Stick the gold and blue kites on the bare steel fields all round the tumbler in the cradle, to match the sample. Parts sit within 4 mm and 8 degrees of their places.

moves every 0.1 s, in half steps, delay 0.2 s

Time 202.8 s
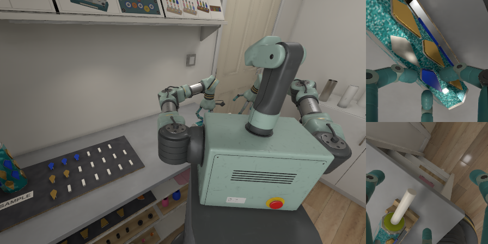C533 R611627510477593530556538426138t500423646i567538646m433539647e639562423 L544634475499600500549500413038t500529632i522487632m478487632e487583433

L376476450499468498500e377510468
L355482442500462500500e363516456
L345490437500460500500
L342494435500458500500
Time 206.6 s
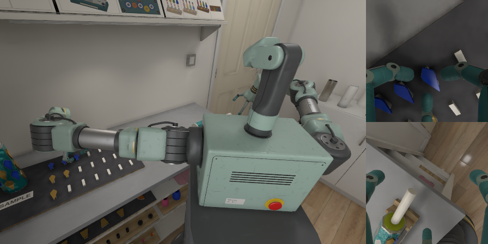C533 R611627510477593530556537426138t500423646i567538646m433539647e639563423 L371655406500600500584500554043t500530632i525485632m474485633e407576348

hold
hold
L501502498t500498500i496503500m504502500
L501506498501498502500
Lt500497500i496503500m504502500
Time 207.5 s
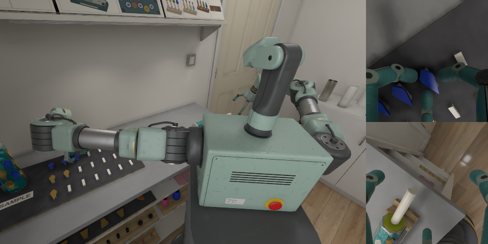C533 R611627510477593530556537426138t500423646i567538646m433539647e639563423 L371656406499600500584500555032t500525633i520489632m479488633e407576348

Lt500497500i496502500m505502500
Lt500496500i496502500m500500499
Lt500496500i500500499m499500500
Lt500496500i501500500
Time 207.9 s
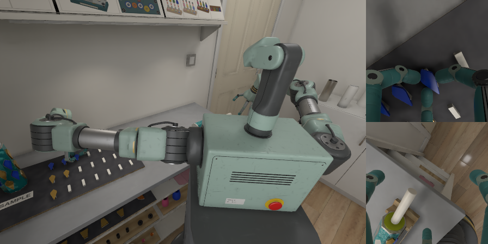C533 R611627510477593530556537426138t500423646i567538646m433539647e639563423 L371657406499600500584500555024t500521633i516491633m484490633e407576348

Lt500500499i499501499m501501500
Lt500499499i495504498m504503498
Lt500499498i493504496m506504496
Li494504497m505503497
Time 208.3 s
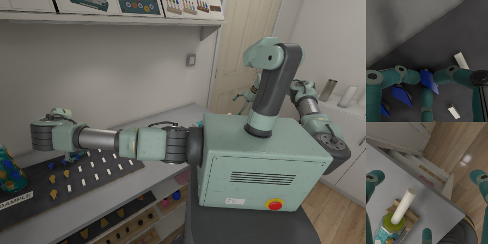C533 R611627510477593530556537426138t500423646i567538646m433539647e639563423 L371657406499600500584500555023t500519632i516490633m483490633e407576348

Lt500497498
L506484500500502500500t500495497i495504497m503503498
L513464502500504500500t500495498i497504498m501502499
L535440512500512500500t500496498
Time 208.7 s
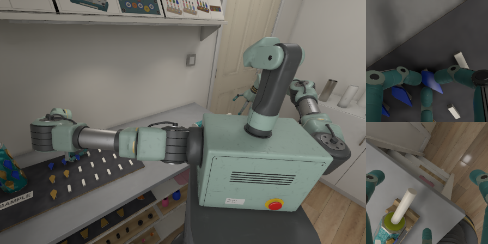C533 R611627510477593530556537426138t500423646i567538646m433539647e639563423 L371657406500600500584500555020t500520632i514491632m486491632e407576348

L568422523500522500500
L600418539500530500500i498504498
L626422549500536500500
L640432555500538500500t500495497i497505497m501503499
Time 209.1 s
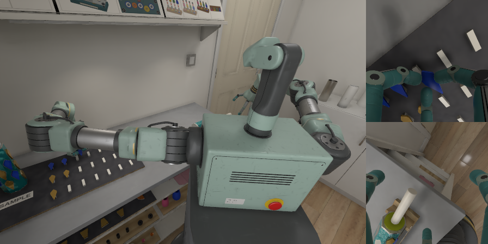C533 R611627510477593530556537426138t500423646i567538646m433539647e639563423 L378648409500600500588500548020t500520633i514491633m486491632e407574346

L650442559500538500500
L654452560500538500500t500494496i496506496m502504498
L657458561500540500500i497505497m501503499
L657464561499540498500t500496497i498505498m499503500
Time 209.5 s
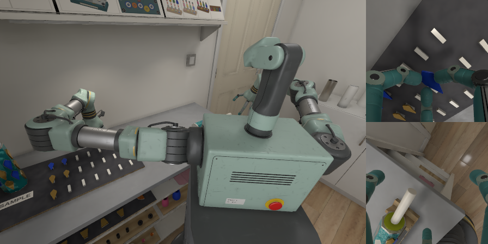C533 R611627510477593530556537426138t500423646i567538646m433539647e639563423 L400637419499600500596501529020t500520633i514491632m485491632e407573347

L659468562499540498500e516540600
L659470562499538498500t500495497
L659472562500540500500i498504498m500502500
L659476562500540500500
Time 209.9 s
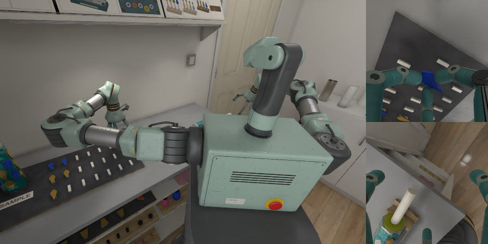C533 R611627510477593530556537426138t500423646i567538646m433539647e639563423 L425632429500600500600500507021t500521633i514492633m484492632e408579358

L659478562500540500500
L659480562500538500500
L661480562502540499500
L661484562502540499500
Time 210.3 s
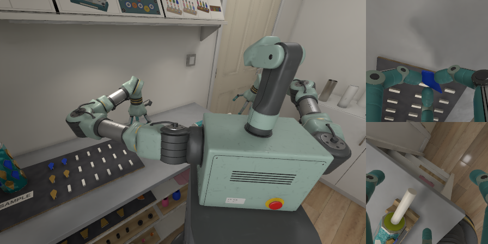C533 R611627510477593530556537426138t500423646i567538646m433539647e639562423 L451629440500600500599500485021t500520633i515491633m484492633e414584378

L661484562502540499500
L659486562500538500500
L660488564500538500500
L661492562500540500500
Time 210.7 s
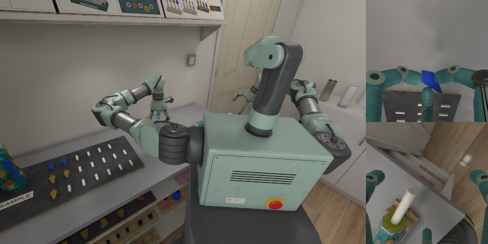C533 R611627510477593530556537426138t500423646i567538646m433539647e639562423 L476627451500600500593500463021t500520633i515491633m484492633e427585399

L661494562501540498500e633496600
L661494562501540498500e641492591
L659496562502540499500e648494580
L659498562502540499500
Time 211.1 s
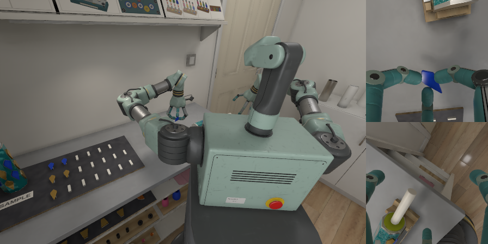C533 R611627510477593530556537426138t500423646i567538646m433539647e639562423 L502626462500600500583500444021t500520633i515491633m484492633e445583417

L659500562502540499500t500494496i498505497m502502498
L659504562502538499500i497505497m502503498
L659510560502538499500t500493496i496506497m503503498
L647516558502536499500t500494497e678492521
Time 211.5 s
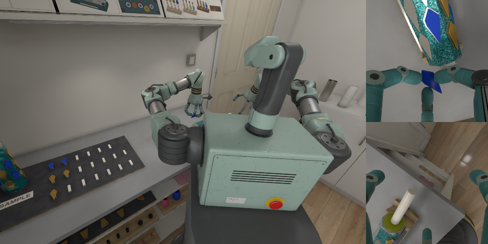C533 R611627510477593530556537426138t500423646i567538646m433539647e639562423 L528626473500600499568499427021t500520632i515492633m484491633e469581429

L628526549502534499500
L592528535502526499500t500494496m502504498
L552518520
L519508507
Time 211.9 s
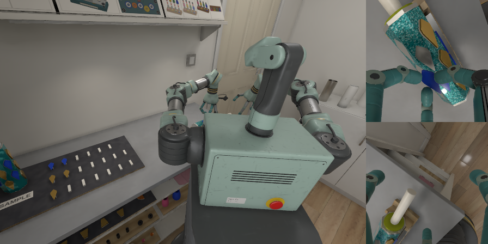C533 R611627510477593530556538426138t500423646i567538646m433539647e639562423 L551629482500600499552499415021t500520632i515492633m485491632e497578434

hold
hold
hold
hold
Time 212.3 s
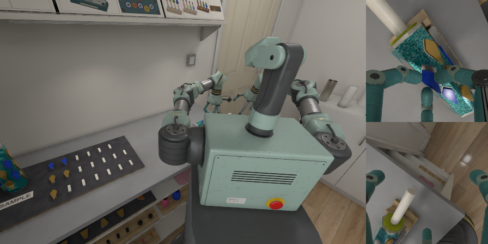C533 R611627510477593530556538426138t500423646i567538646m433539647e639562423 L556631484500600500548500412021t500520632i515492633m485491632e506579434

hold
hold
L494498495
hold
hold
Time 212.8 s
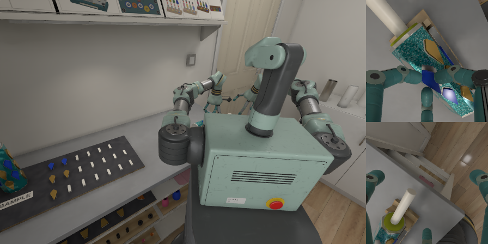C533 R611627510477593530556538426138t500423646i567538646m433539647e639562423 L556631484500600500548500412021t500520632i515492633m485491632e506579434

hold
L497496497
hold
L497498497
L499510496500496500500
L499522496500494500500
L499528496500494500500
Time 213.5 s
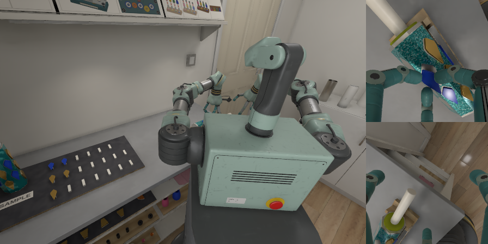C533 R611627510477593530556538426138t500423646i567538646m433539647e639562423 L555631484500600500548500412021t500520632i515492633m484491632e505579434

L499526496
L498518494
hold
hold
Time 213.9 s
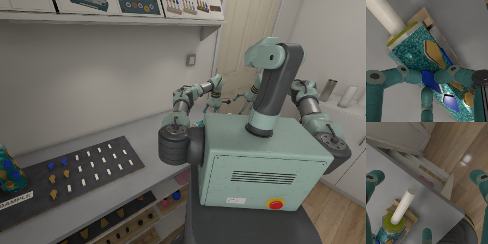C533 R611627510477593530556538426138t500423646i567538646m433539647e639562423 L556635484500600500551500414021t500520632i515492633m484491632e505581434

hold
L497502497t500496498i497504497m501504499
Lt500499499i499502499m500501499
L497498497t500501500i501500500m499500500
L497496497t500502500i502499500m498499500
L497488497t500504500i503498500m497498500
R493494492 L494478495t500505500i505497500m496497500
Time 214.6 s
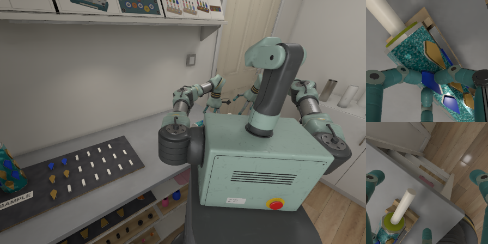C533 R611627510477593530556538426138t500423646i567538646m433539647e639562423 L556636484500600500551500414022t500521631i515492633m484491632e505582434

R467488474497500497500 L481470485500496500500t500508501i509494500m492495500
R434482453491500492500 L458466473500492500500t500505501
R399478435486500488500 L421470453500482500500t500503501
R376480423481500485500 L386474436500474500500
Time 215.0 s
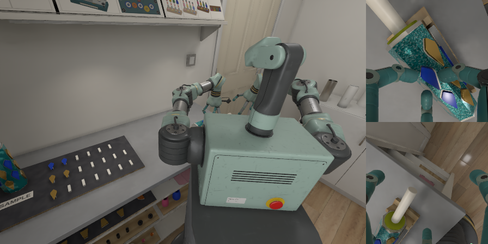C533 R609627508478593529556537426138t500423646i567538646m433539647e640561423 L554633483500600500552500414036t500528632i522488633m478487632e504580434

R364484418478500482500 L361480421500468500500
R360490417476500482500 L350486414500464500500e335524467
R360496419475500480500 L347490411499462498500
R363504421475500480500 L345494409498462501500
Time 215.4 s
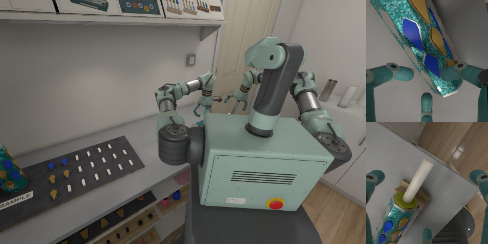C533 R590624496486597519559524423138t500423646i567538646m433539647e633553423 L537629474500600501563501422043t500529632i525485633m475485632e484580433

R363512421475500480500 L345496409498462501500
R365520422476500482500 L345498409498462501500
R378534430476500484500 L345502409498460501500e361518407
R400544441479500487500 L347502409498460501500e368516396
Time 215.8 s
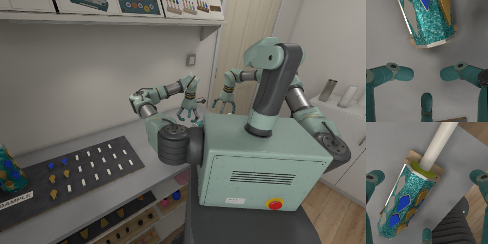C533 R568625484496600506561507421138t500423646i567538646m433539647e615548425 L512628459500600501578500437043t500529632i525485633m475485632e457584424

R436538461487500491500 L347504409498460501500e375514384
L349504410498462501500e382506373
R493506490498500499500 L349506410498462501500e391502362
L349506410498462501500
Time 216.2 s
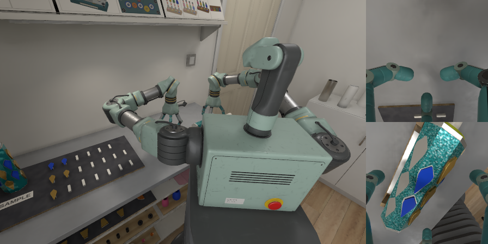C533 R552632475504600495561494421138t500423646i567538647m433539647e597553426 L487629445501600501590500456043t500529632i525485633m475485632e434586407

L349508410498462501500
L355508415501464502500
L395504438501474502500
hold
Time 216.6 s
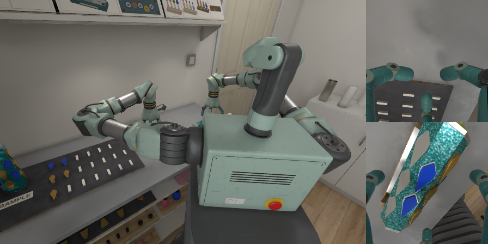C533 R552632474504600494561493421138t500423646i567538647m433539647e596554427 L462631431501600500597499476043t500529632i525485633m475485632e417586383

hold
hold
hold
L501498498
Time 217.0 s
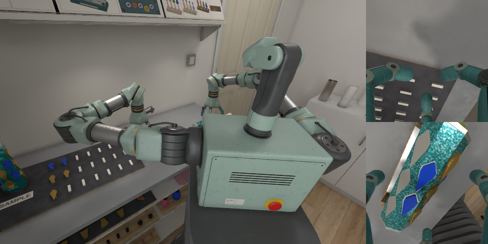C533 R552632474504600495561493421138t500423646i567538647m433539647e596554427 L452632425500600500599500485043t500529632i525485633m475485632e411582368

hold
hold
R503496497
hold
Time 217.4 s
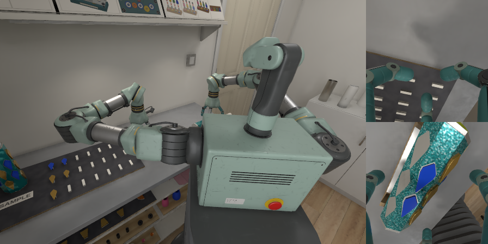C533 R552632474504600495561493421138t500423646i567538647m433539647e596554427 L452632425500600500599500485043t500529632i525485633m475485632e411582368

hold
R506542500t500508500i492496500m507496500 L453502470500488500500
R506578500t500512500i489494500m511494500 L403508444500476500500
R506580500i490494500m510494500e492568515 L363512421500466500500
R501546498t500507500i490494500m510494500e496546507 L352516411500462500500
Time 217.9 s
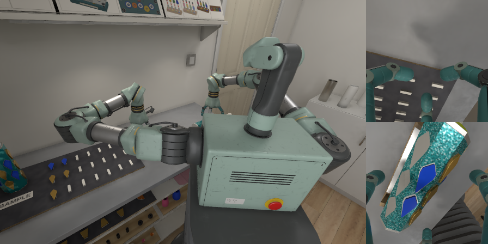C533 R552633475504600495561493421134t500425647i565537647m435538647e596554427 L451632424500600500599500485043t500529632i525485633m475485632e410582367

Rt500504500i490494500m510494500 L349516410500462500500
Rt500504500i490494500m510494500 L349518410500462500500
Rt500506500i490494500m510494500 L350522412501462502500e509454399
Ri501501500m499500500 L350526412501462502500e511468419
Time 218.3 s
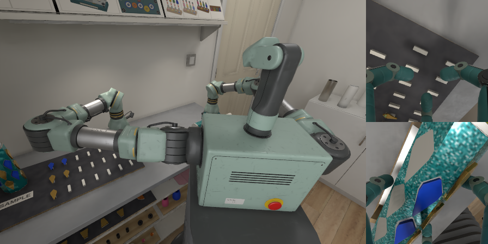C533 R552643475504600494561493421105t500437647i552530647m448530647e596562428 L428635411500600500600500505043t500529632i525485633m475485632e407571344

Rt500500501i497498500m502498500 L350530414501462502500e511478434
Rt500504501i493494500m506495500 L350536412500462500500e509488453
Rt500506500i488491499m511492499 L352542413501460502500e505500469
Rt500507500i490492499 L359552415501462502500e500510487
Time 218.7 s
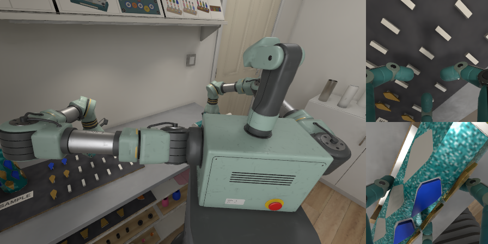C533 R553643475504600495561493421099t500439647i548529647m453528647e596562428 L403640397501600500596500526043t500529632i525485633m475485632e409564328

Rt500513500i488490499m512491499 L382564429501466502500e496524501
Rt500515500i489490499m510490499 L408570444501470502500e494526514
Ri490489499 L444552467501480502500e495522516
Rt500513500m508489499 L473528481
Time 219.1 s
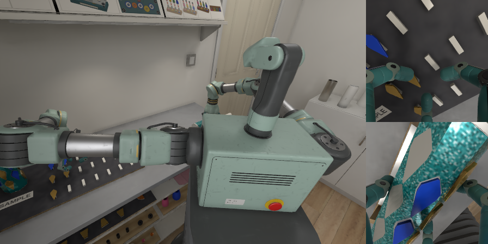C533 R553643475504600495561493421092t500439647i543527646m458526646e596562428 L380648384501600500589499546043t500529632i525485633m475485632e410565324

Ri492488499
Rm507488499 L501500496
Ri493488499
Ri493488499
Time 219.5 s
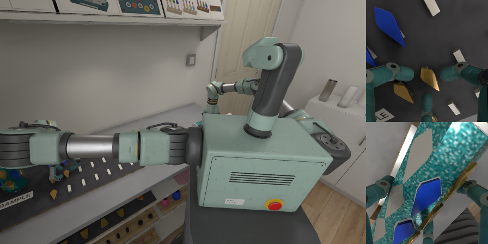C533 R553643475504600494560493421090t500439647i542527647m459526647e596562428 L373655380500600500584499554043t500529632i525485633m475485632e409567325

Rm506489499
Ri494487499m506488499
hold
Rm505488499
Rt500513500
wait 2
R502496499508500506500 L502502499498498501500t500494500i496503500m504503500
R503494497516500512500 L504506501498496501500
R505494496527500519500 L504506501t500495500i496503500
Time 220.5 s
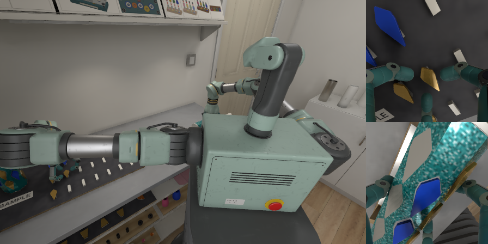C533 R553643475504600494561493421090t500439647i542526647m458526647e596562428 L373655380500600500584500554043t500529632i525485633m475485632e409567325

R507496496535500527500 Lt500497500i495502500m504502500
R506498494540500530500 Lt500498500i495502500m504502500
R505498494542500533500 Lt500498500i495502500m504502500
R502502493542500533500 Lt500497500i496503500m504502500
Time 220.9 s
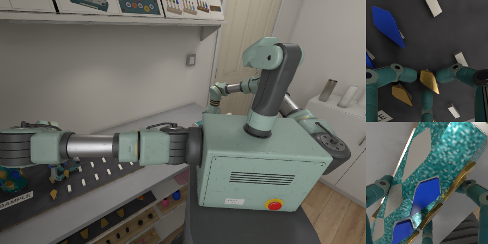C533 R553644475496600506561507421090t500438646i542525647m458525647e606559428 L373657380500600499583500555032t500523632i521488633m479488632e409568326

R502504493542500533500 Lt500497500i496503500m504502500
R502506493542500533500 Lt500496500i500501500m504503500
R500508494542498533500 Lt500496500m499500500
R500512492538498530500 Lt500501500i498501499m501501499
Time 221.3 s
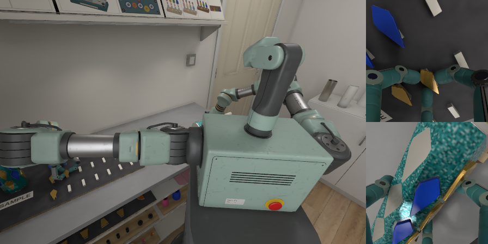C533 R553644475479593529557535426090t500438646i542525647m458525647e620557427 L373656380500600499583500555023t500520633i516490633m483490633e409568326

R500512492533498527500 Lt500499498i495503497m504503497
R500506494525500520500 L501498498t500497497i492505495m507505495
R501500498514500512500 Li494504496m506504496
Li496503497m503503498
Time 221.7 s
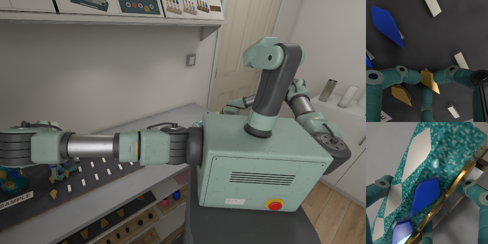C533 R553647475464581547549559436090t500438646i542525647m458525647e631563426 L374657380500600499583500555021t500519633i515491633m484490632e409568326

Li497504498
hold
R501496498 Lm502504499
hold
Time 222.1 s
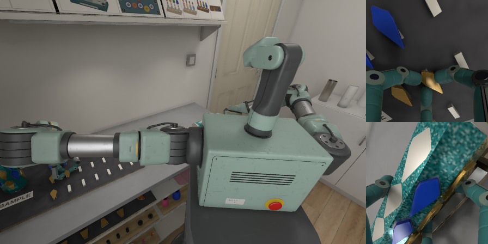C533 R553647475460576552546565440090t500438646i542525647m458525647e635568425 L373657380500600499583500555020t500520633i514491632m486491631e409568326

hold
Lt500494497i497505497
L504498499m502505498
Li497506497
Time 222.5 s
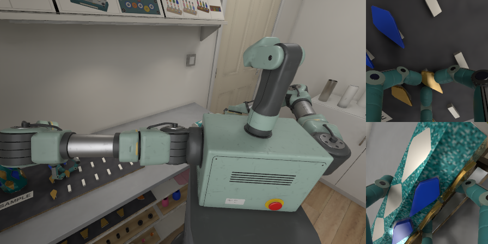C533 R553647475460576552546565440090t500438646i542525647m458525647e635568425 L373657380500600499583500555020t500520633i514491633m486491632e409568326

hold
Lt500494496i496506496m503506497
Li496507496
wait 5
Lm502506497
hold
hold
hold
hold
Rt500509500i496494499m504494499 L511474503500502500500i497507497m501507498
R501498498t500501500i499499500m501499500 L523452508500508500500
Rt500499500i501501500m499501500 L551426522501518502500
R503496497t500497500i503501500m497501500 L579414539500528500500
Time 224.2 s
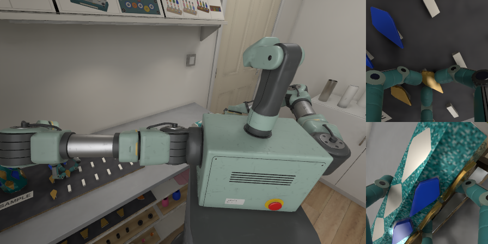C533 R552647475460576552546565440091t500438646i542526647m458525647e635568425 L374655381500600499584500555020t500521633i514492632m486492632e409568326

R503494495t500496500i504501500m496501500 L609416557500536500500e503482497
R505490494t500495500i508503500m492503500 L627424568500540500500
R510478486499500498500t500490500i518508499m481509499 L640438574500542500500
R519464480497500497500t500485500i523512499m477512499 L647448577500542500500
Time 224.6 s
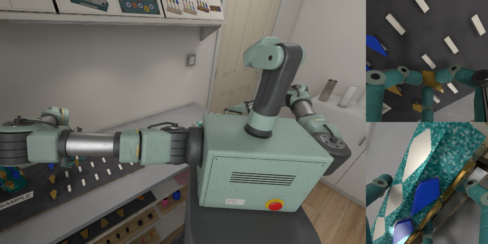C533 R553647475460576552546566440098t500434646i545528647m455527647e635568425 L387643387500600499591501541020t500521633i514492632m485492632e410563324

R535440479494500495500t500491500i516509499m484509499 L649456576499542498500
R557422489492500494500i507504500m493504500 L651460577499542498500
R584416514489500493500t500501500e534402462 L651464577501542498500
R607422541486500490500t500502500e540420461 L654468579502542499500
